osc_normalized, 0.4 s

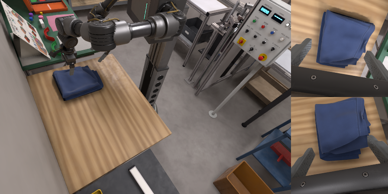R 394 -31 251, 64 4 -76, 15 -99 7, 110. L 590 68 287, 15 -14 -98, 14 -98 16, 110. Base. Camera 618 882 1048, -39 -47 -79, -88 43 18

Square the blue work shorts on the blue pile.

[0.000, 0.000, 0.000, 0.000, 0.000, 0.000, -0.99, -0.222, 0.198, 0.023, -0.001, -0.214, -0.004, -1.00, 0.000, 0.000, 0.000]
